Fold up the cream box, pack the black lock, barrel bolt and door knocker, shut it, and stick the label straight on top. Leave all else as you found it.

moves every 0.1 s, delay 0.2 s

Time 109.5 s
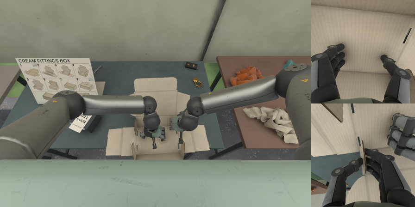C560 R533688316496595532400495500000t500493641i523509647m500507645r477506645e601578306 L499700304501600499400501494090t500554645i523447647m500446646r477445647e429602302 E500560

hold
R501505498t500513495i500487494 Lr500502500
hold
L496510499r500502500
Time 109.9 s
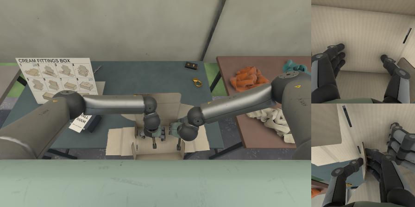C560 R533692312496593536401492507000t500494641i523510647m500508646r477506644e600582305 L499700304501600500400501494090t500555645i523447647m500447647r477445647e429602302 E500560

R501506499t500514493m500489495r500492497 L496493498503499498500t500501500
R500507499 L495470496506501492500t500500499i500499501m500503501
R500507499 L493452495507502486500t500497499i500503499m500502500r500504500e449481497
L485449493507502482500t500496500i500503499m500503500r500504500e433476488
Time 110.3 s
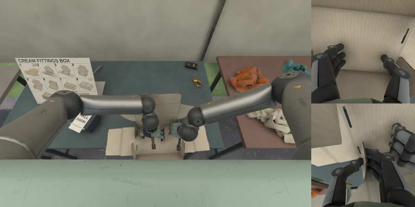C560 R533692311495593536401492507000t500494641i523510647m500508645r477506644e600582304 L498697303504600502400504494090t500555646i523445647m500448647r477447647e427602301 E500560

R501506500 L477456490505501479500t500496500i500503499m500503499r500505500e420473473
L471461489503500477500t500497500i500505500m500503500r500504500e414472455
L463472490500496477500t500497500i500505500m500504500r500505500e417473437
L454484491497491478500i500505500e426471427
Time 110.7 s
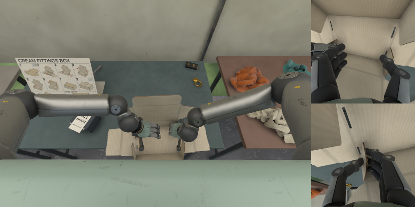C560 R533692311495593536401492507000t500494641i523511648m500508645r477506644e600582304 L490674299536593510407536498082t500551645i523450646m500452646r477451647e391589290 E500560

L453493487496489479500t500497500i500505500m500505500r500505500
L462500476495489479500t500497500i500505500r500504500
L474506465494490480500t500496500i500505500m500505500r500505500
L484511457493492481500t500496500i500505500m500504500r500504500
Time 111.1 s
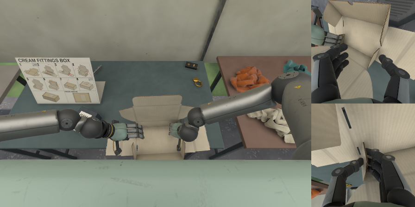C560 R533692311496593536401492507000t500494641i523511648m500508645r477506644e601582304 L473669293561578513424563482075t500549645i523456646m500456647r477457647e366577261 E500560

L494516455495494484500t500494500i500505500m500505500r500505500
L504522456497495489500t500496500i500505500m500505500r500504500
L515525461498497494500t500494500i500505500m500505500r500505500
L526524469i500505500m500505500r500505500
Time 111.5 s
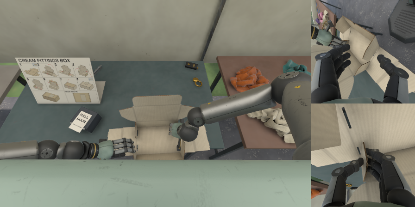C560 R533692311496593536401492507000t500494641i523511648m500508645r477506644e601582305 L469675277576564514442576470066t500545645i523461646m500461647r477461647e362575250 E500560

L531518482t500493500i500505500m500505500r500505500e515530509
L530508498t500495500i500505500m500505500r500505500
L523500512t500495500
L512496519t500495500
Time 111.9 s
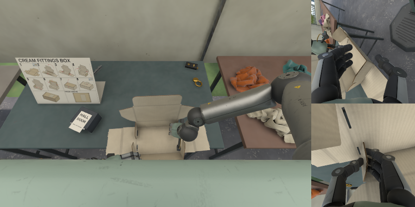C560 R533692311495593536401492507000t500494641i523511648m500508645r477506644e601583305 L481683267578561515445577468053t500538645i523467647m500467647r477467647e368589251 E500560

L503495522t500498500
L500497524t500495499i500503499m500503499r500503499
L499499520t500492498i500505499m500505499r500505499
Rt500514493m500489496 L500499510
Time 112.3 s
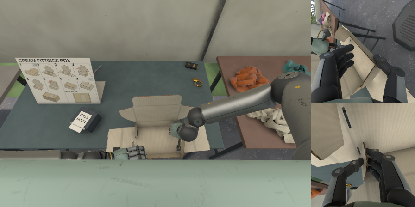C560 R533692311495593536401492507000t500494641i523511648m500508645r477506644e601583305 L484682274578561515445577468048t500535645i523469647m500469647r477469647e369590254 E500560

L499499498t500500501i500498501m500498501r500498501
L496498484t500502501
L489497479
L479496486
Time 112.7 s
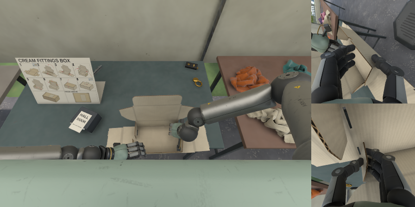C560 R533692311495593536401492507000t500494641i523511648m500509645r477506644e601582304 L483682277578561514445577468042t500531644i523471646m500471646r477471646e369590255 E500560

L472496495
L469496499
L475496500
L488498500
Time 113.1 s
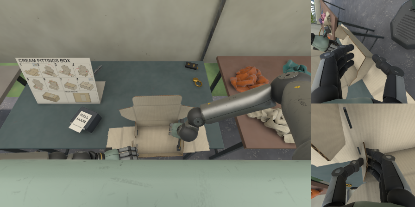C560 R533692311496593536401492507000t500494641i523511648m500509646r477506644e601583305 L471680272577562515445577468045t500532645i523469647m500469647r477469647e364581249 E500560

hold
hold
hold
L501499500
L491500503502502502500
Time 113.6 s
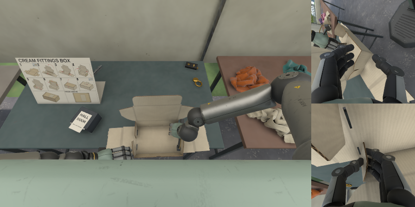C560 R533692311495593536401492507000t500494641i523511648m500509646r477506644e601583305 L468680272578561515445577468045t500532645i523469647m500469647r477469647e363579248 E500560

R502507500 L470501508505504505500
L453502512507506507500
L447502513507507508500
L450507515506506507500
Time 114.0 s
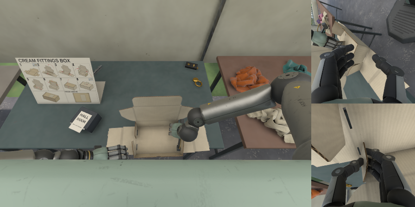C560 R533692311495593536401492507000t500494641i523512648m500509646r477506644e601583305 L459680274575564515440576475045t500532645i523469647m500469647r477469647e361575246 E500560

L454516518504504504500
L463525517502502502500
L474531514e506517513
L486534509e508521516
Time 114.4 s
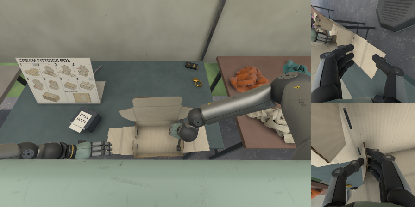C560 R533692311496593536401492507000t500494641i523512648m500509646r477506644e601583305 L438686282571569514432572485045t500532645i523469647m500469647r477469647e359568244 E500560

L497534505
L510527501
L523515499
L528499500501500499500
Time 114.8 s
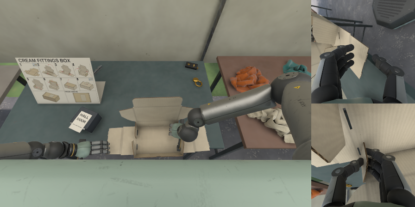C560 R533692311496593536401492507000t500494641i523512648m500509646r477506644e601583304 L433700285571569514432572486045t500532645i523469647m500469647r477469647e363577250 E500560

L522484500501500496500
L513472499502500492500
L506463499503500488500
L504460499503500484500t500499500i500501500m500501500r500501500
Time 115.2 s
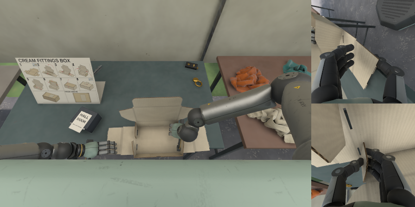C560 R533692311495593536401492507000t500494641i523512648m500509646r477506644e601583304 L443696285575564516437577487045t500533645i523469647m500469647r477469647e363579250 E500560

L505461499504500480500t500495499i500503499m500503499r500503499
L509464499505500477500t500489498i500506499m500506499r500506499
L515468499505500476500t500482495i500509498m500509498r500509498
L520471500505500476500
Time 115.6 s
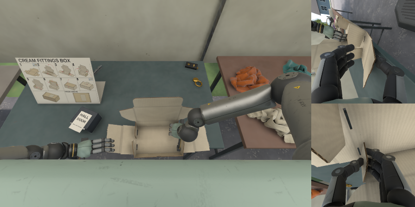C560 R533692311496593536401492507000t500494641i523512648m500509646r477506644e601583305 L445681285588544518457590491043t500532645i523471646m500471646r477471646e362575247 E500560

L524476500505500477500t500485495i500506498m500507498r500507498
L528480500505500476500t500495499i500501500m500502500r500502500
L532483499505500475500t500497500i500504500m500504500r500503500
L530490500505499478500t500510505i500498502m500497502r500497502
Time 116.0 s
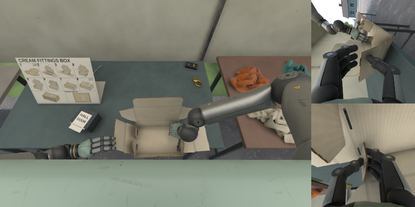C560 R533692311495593536401492507000t500494641i523512648m500509646r477506644e601583304 L454668285598509520491600498019t500516641i523479644m500480645r477480644e364582246 E500560

L524504503504499484500t500512505
L517517506502500490500t500513505
L510525508t500510503
L507528509
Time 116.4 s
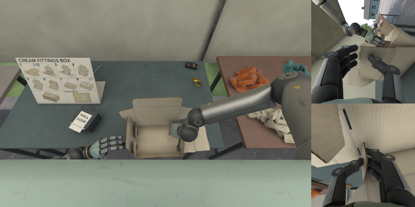C560 R533692311495593536401492507000t500494641i523512648m500509646r477506644e601583305 L465667286596478520521598505029t500524645i523478646m500478646r477478646e377604244 E500560

L506526508499499503500
L507518507499499509500t500502500
L508508505498500518500e481473527
L509500503497501524500t500501500
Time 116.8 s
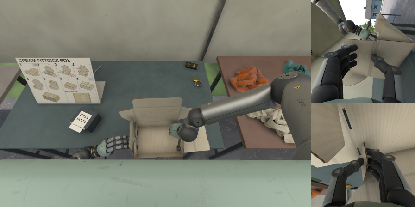C560 R533692311495593536401492507000t500494641i523512648m500509646r477506644e601583305 L467678289596481520519598504033t500528646i523478646m500477646r477477646e384612245 E500560

L507498501497501527500t500499500
L508497499497501528500t500497499
L509497499498501528500t500496499
L509498499498501527500
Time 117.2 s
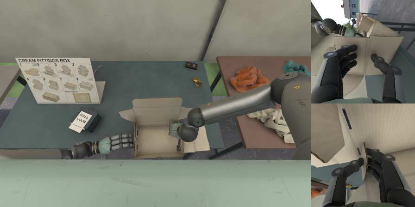C560 R533693311496593536401493507000t500494641i523512648m500509646r477506644e601583304 L471679290596521519478598500033t500528646i523477646m500477646r477477646e371592257 E500560

L509499500498501527500
L510501500498501527500
L510502501498501528500
L509504501498501528500i500504500e508499523
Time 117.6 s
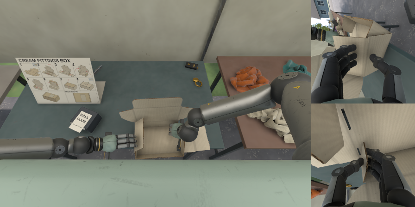C560 R533693311496593536401493507000t500494641i523512648m500509646r477506644e601583305 L473679290583553517447584498030t500525645i523475647m500477646r477477646e367583258 E500560

L508505501498501528500e514504531
L507506500498501528500i500505500e522510538
L507508500498500528500i500506500e533515546
L508510500498500528500i500508500e548519556
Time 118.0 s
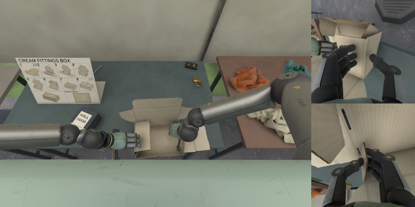C560 R533693311496593536401492507000t500494641i523512648m500509646r477506644e601583304 L476680290556582514418557497030t500525645i523473647m500477646r477477646e370581267 E500560

L509513500498500529500i500509500e565522564
L507512501500500524500e566519554
L503512501501500515500i500508502e542513530
L498513501
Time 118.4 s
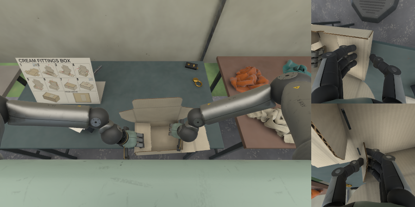C560 R533693311495593536401492507000t500494641i523512648m500509646r477506644e601583304 L478681290522597510403523498030t500525645i523477644m500477646r477477646e387587289 E500560

Li500504504
Li500503505
hold
Li500503505
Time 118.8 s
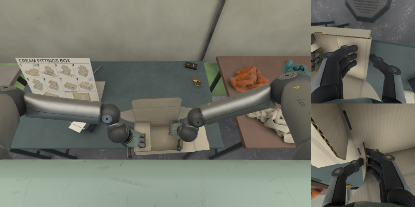C560 R533693312495593536401492507000t500494641i523511648m500509646r477506644e600583305 L478681291516598509401517498030t500525645i523478644m500477646r477477646e395588296 E500560

L496513499502498497500
L494510496503497487500i500502505
L492508495503497481500i500500505
L493505494504497478500
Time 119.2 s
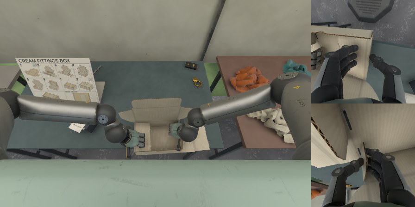C560 R532693311495593536401492507000t500495640i523511648m500509646r477506644e599583305 L478681290523597509403523497030t500525645i523480646m500477646r477477646e391587294 E500560

L496502495504498477500i500501501
R502505501 L497499498504498477500
L497498500504498476500i500501499
L496499500503499475500i500501498
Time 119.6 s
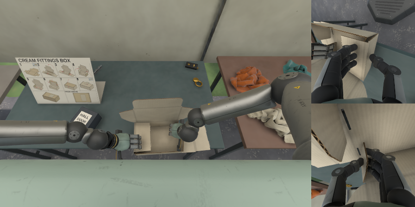C560 R534693311496593536401493507000t500494641i523512648m500509646r477506644e601583304 L476680289552584514416554495030t500525645i523478650m500477646r477477646e373583271 E500560

L495500501503499475500i500499499
L494501501503498475500i500499498
L494501501503498475500
L494501500503499476500i500499498e506516497
